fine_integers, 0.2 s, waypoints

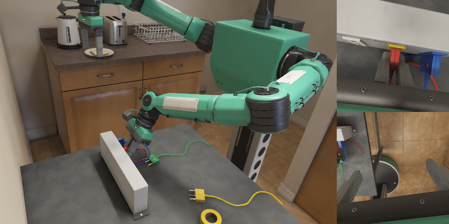R 641 -316 355, 0 0 -100, 0 -100 0, 110. L 659 -35 57, 49 -7 -87, -14 -99 0, 11. Camera 1017 575 638, -57 -65 -50, -78 62 8
64051,-31567,35500,-31398,25,44,11000,65933,-3456,5709,29956,-2029,7956,1123

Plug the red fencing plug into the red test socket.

64035,-31574,35519,-31411,22,14,11000,64769,-3332,5661,29969,-2026,7911,22
